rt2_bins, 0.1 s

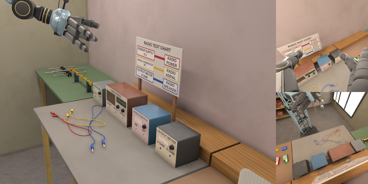R 628 -222 532, 58 -76 -30, -81 -53 -24, 122, tips 0 -76 176, 30 123 158, 0 70 178, -30 123 158. Camera -293 -934 680, 83 44 -34, 48 -88 3

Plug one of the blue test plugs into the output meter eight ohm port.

0 128 127 118 138 111 111 76 128 130 128 128 128 128 128 125 128 128 128 128
